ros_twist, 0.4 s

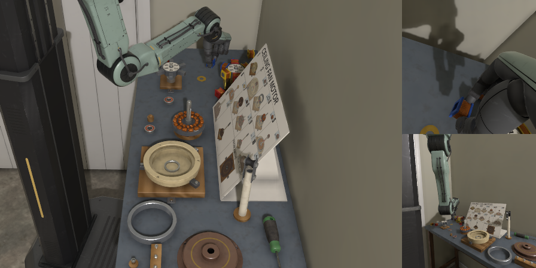R 349 451 68, 0 2 -100, 29 96 2, 11, tips 19 36 148, 21 77 150, 8 54 76, -14 51 68. Base. Camera 506 -1028 1019, -9 74 -66, 98 17 5

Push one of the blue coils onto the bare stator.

twist: {linear: {x: -0.081, y: -0.189, z: 0.017}, angular: {x: -0.01, y: 0.02, z: -0.06}}
gripper: {position: 0.000}
thumb: {thumb_x: 0.000, thumb_y: 0.000, thumb_z: 0.000}
index: {index_x: 0.000, index_y: 0.000, index_z: 0.000}
middle: {middle_x: 0.000, middle_y: 0.000, middle_z: 0.000}
ring: {ring_x: 0.000, ring_y: 0.000, ring_z: 0.000}
cmd_vel: {linear: {x: 0.000, y: 0.000}, angular: {z: 0.000}}
